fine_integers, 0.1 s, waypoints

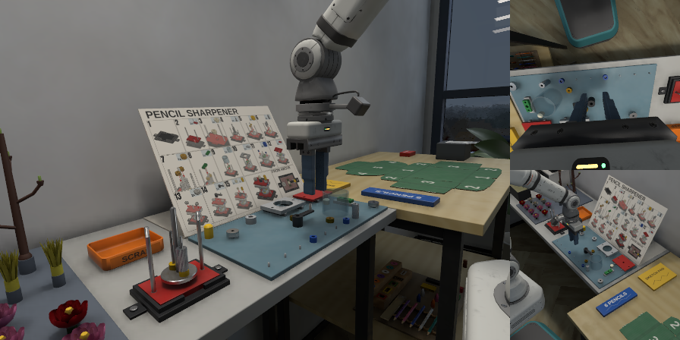R 413 -52 105, 1 1 -100, 18 98 1, 28. Camera 184 458 245, 57 -80 -19, -82 -58 -5
41291,-5211,10490,2764,31227,119,2768

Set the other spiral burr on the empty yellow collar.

39869,-10501,9359,2760,31228,0,2768
